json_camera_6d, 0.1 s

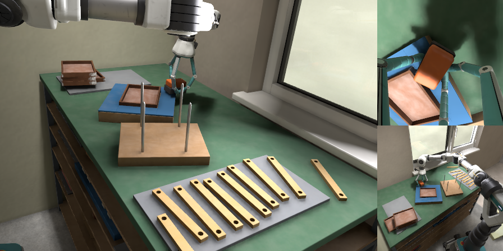R -48 -138 1253, -19 86 47, 51 50 -70, 36, tips 0 -42 199, 5 15 194, -4 15 194. Base. Camera 1290, 8 -89 -44
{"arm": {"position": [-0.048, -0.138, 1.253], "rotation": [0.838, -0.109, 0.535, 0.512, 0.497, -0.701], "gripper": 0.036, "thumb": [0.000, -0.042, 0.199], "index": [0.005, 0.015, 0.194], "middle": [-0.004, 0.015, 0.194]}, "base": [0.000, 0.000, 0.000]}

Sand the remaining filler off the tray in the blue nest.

{"arm": {"position": [-0.066, -0.134, 1.244], "rotation": [0.838, -0.110, 0.534, 0.512, 0.495, -0.702], "gripper": 0.021, "thumb": [0.000, -0.008, 0.191], "index": [-0.009, -0.005, 0.185], "middle": [0.009, -0.005, 0.185]}, "base": [0.000, 0.000, -0.001]}
